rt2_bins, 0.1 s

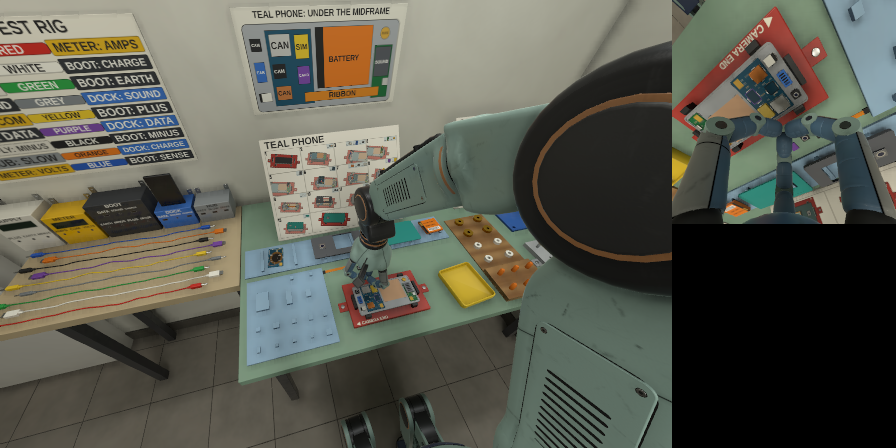R 374 29 847, -1 0 -100, 92 40 -1, 4, tips 0 -11 132, 9 5 131, -8 5 132. Base. Head -14 46. Camera 62 190 1396, 68 -17 -72, -25 -97 0

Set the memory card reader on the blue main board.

0 138 124 128 128 128 113 223 128 128 128 128 128 128 127 128 128 128 128 128 128 128
